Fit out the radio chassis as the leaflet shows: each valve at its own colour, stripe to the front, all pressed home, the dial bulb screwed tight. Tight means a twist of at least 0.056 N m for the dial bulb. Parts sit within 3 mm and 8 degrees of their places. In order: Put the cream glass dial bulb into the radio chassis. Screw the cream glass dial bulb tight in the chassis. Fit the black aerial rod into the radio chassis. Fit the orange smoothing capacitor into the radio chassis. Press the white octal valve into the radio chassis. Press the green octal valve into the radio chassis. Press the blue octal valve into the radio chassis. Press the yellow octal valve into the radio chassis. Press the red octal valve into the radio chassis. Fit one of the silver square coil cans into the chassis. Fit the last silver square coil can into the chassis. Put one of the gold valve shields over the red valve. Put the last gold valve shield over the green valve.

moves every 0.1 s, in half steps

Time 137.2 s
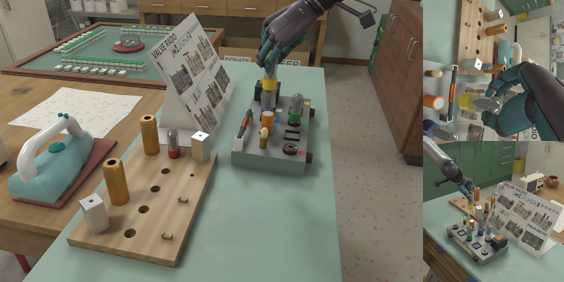C534 R537567432477586545419509442021t515529624i524565625m507565625r490542556l478542551e597456372

R586532606500542500500
R579544609500540500500
R571552610500538500500
R567556612500538500500
R566558610500536500500
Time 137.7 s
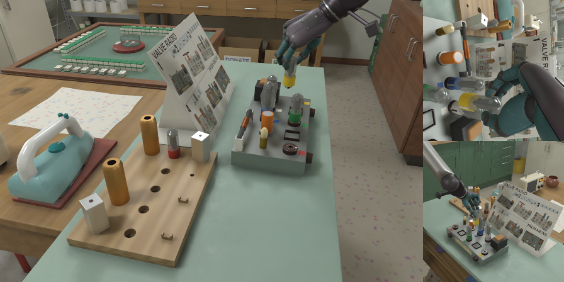C534 R553575454491587549406509466021t515529624i524565625m507565625r490542556l478542551e594462383

R565560611500532500500
R562560606500530500500
R557558599500532500500
R544552577500530500500
R529544548500524500500
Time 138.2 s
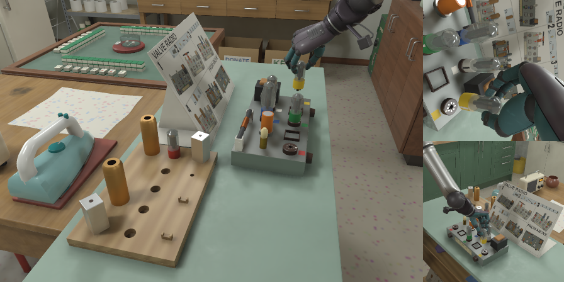C534 R565587475502587549401509488021t515529624i524565625m507565625r490542556l478542551e591473398

R515532522500516500500
R507518506
hold
hold
R501500497
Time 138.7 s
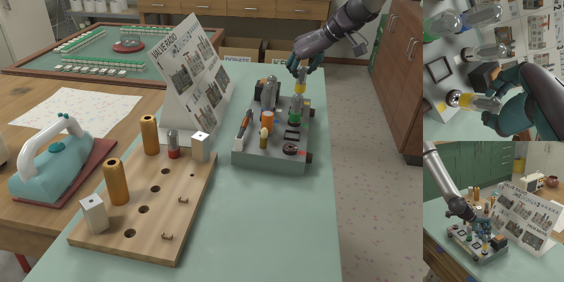C534 R567592478506587548401509495021t515529624i524565625m507565625r490542556l478542551e590476400

hold
hold
hold
R501498497
hold
R499498498
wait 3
R502504499501500502500
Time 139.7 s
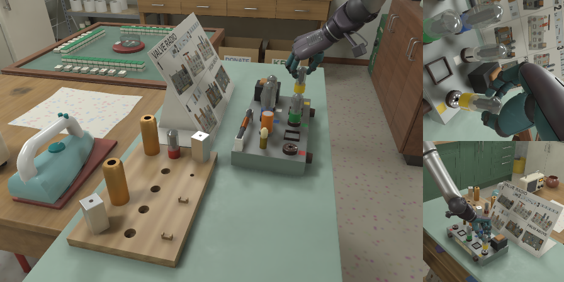C534 R567592478506587548401509495021t515529624i524565625m507565625r490542556l478542551e590476400

R502510499
R502514499499502503500
R502514499
R501510497
R501510497
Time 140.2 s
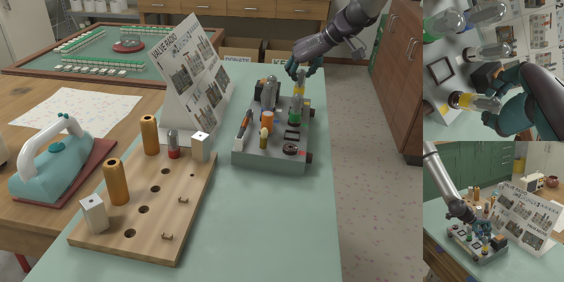C534 R567594478505588548400508496021t515529624i524565625m507565625r490542556l478542551e590477402

R501508497
R502508499e505504506
hold
hold
hold
